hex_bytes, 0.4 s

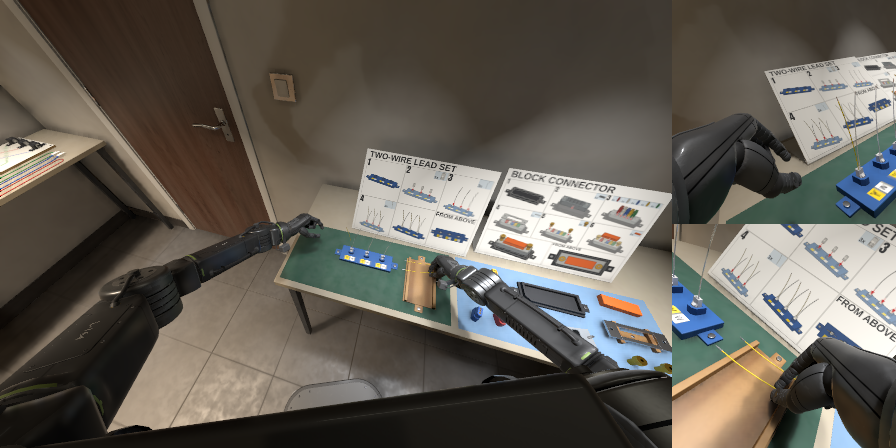R 314 673 344, -20 97 12, 7 -11 99, 0, tips 13 33 104, 14 46 105, 5 37 61, -9 34 55, -18 33 49. L -56 600 461, 68 73 10, -40 48 -78, 8, tips 13 -24 105, 13 -54 105, 5 -37 62, -8 -34 55, -18 -33 50. Base. Camera 696, 0 77 63, 100 0 0

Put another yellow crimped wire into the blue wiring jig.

81581077C800800800FE9800800800800800800800800800800800800800800800800800800800800800E4B800800800800800800800800800800800800800800800800800800
